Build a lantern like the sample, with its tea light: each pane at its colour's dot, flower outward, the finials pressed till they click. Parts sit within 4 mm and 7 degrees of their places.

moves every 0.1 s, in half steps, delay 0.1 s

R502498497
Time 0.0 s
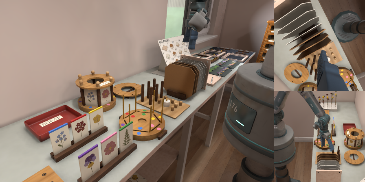C526 R570553492500600500507500400090e601420432

B503504500
B511512500
R501496496 B518519500
B519519500
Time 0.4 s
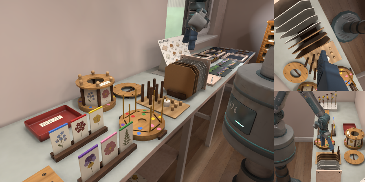C526 R568553489500600500506500400090e599420430

B511512500
hold
hold
hold
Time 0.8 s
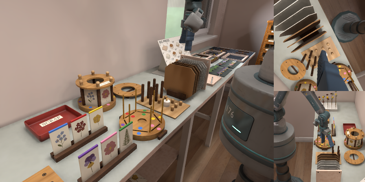C526 R564553484500600500507500400090e594420424

hold
hold
hold
hold
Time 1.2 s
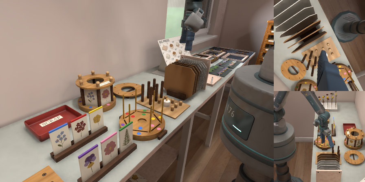C526 R564553484500600500507500400090e594420424

R497490490500500500460
R487486481500498500460
R469504461500498500460
R453528445500498500476
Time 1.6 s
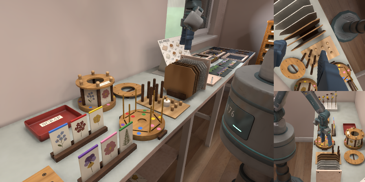C526 R562551482500600500507500400058e594419423

R445548439500496500500
R448558439
R450564443500496503500
R453566445
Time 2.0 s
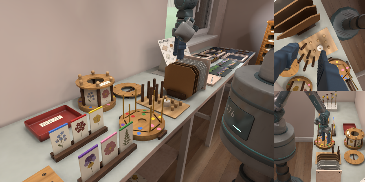C526 R550563469501600500509500400048e586421422

R460568450
R467568457499498502500
R478554472
R490536486
